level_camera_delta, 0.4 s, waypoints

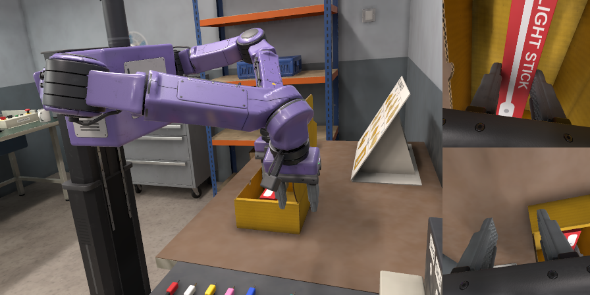R 124 314 672, 15 93 34, -92 0 39, 52. L 113 368 909, 0 100 0, 93 0 -36, 37. Base. Camera 443, -3 27 96, 100 9 0

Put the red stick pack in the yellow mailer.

R500500500 L500555499500500499498 B500500500
